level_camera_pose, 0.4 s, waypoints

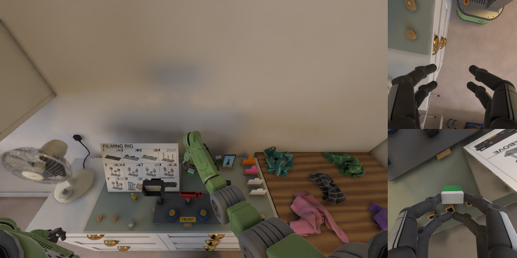R -4 770 460, 0 100 1, -91 -1 42, 33, tips 18 -24 147, 18 25 147, -18 6 142, -18 -8 142. L -547 744 79, 1 100 0, 16 0 -99, 59, tips 18 38 146, 18 -37 147, -18 -37 147, -18 37 147. Base. Camera 885, 0 70 72, 100 0 0
R499692365500600501409499542033t500500500i500500500m500500500r500500500 L363686270501600500516500401059t500500500i500500500m500500500r500500500 B500500500

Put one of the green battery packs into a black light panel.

R492668355500600502404500529018t500506498i500490497m500508502r500493502 L363686270500600500516500401059
